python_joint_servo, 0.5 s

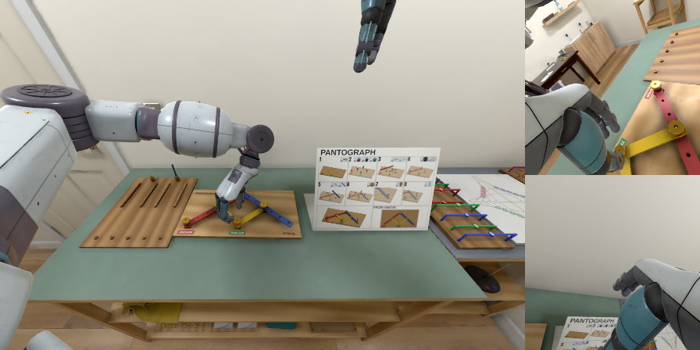R joints 137 29 -73 101 77 -105 74, 689 -14 528, 0 0 -100, 99 -11 0, 119, tips 21 -14 152, 30 130 154, 6 130 155. L joints 122 51 -108 111 116 -103 -135, 537 255 101, -1 0 -100, 97 -24 -1, 32, tips 22 -32 153, 34 -84 155, 9 -85 154. Torso joints 452. Base. Camera 210 29 569, 73 27 -63, 35 -94 0
right.servo_j([2.400, 0.508, -1.278, 1.768, 1.345, -1.834, 1.286])
right.gripper.move(0.119)
right.move_thumb(0.021, -0.014, 0.152)
right.move_index(0.030, 0.130, 0.154)
right.move_middle(0.006, 0.130, 0.155)
left.servo_j([2.129, 0.882, -1.882, 1.931, 2.019, -1.796, -2.354])
left.gripper.move(0.032)
left.move_thumb(0.022, -0.032, 0.153)
left.move_index(0.034, -0.084, 0.155)
left.move_middle(0.009, -0.085, 0.154)
torso.move(0.452)
base.move(0.000, 0.000, 0.000)

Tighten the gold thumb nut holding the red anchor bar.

right.servo_j([2.397, 0.508, -1.279, 1.769, 1.344, -1.833, 1.287])
left.servo_j([2.119, 1.043, -1.868, 1.855, 2.199, -1.557, -1.904])
left.move_middle(0.009, -0.084, 0.154)
torso.move(0.453)
